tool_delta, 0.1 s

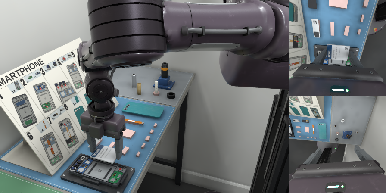R 40 169 1015, 0 100 0, 17 0 99, 110. L -114 494 576, 0 100 0, 93 0 -37, 72. Base. Camera 548, 0 48 88, 100 1 0

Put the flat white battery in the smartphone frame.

R500499500500500500500 L469503505500500500497 B500500500
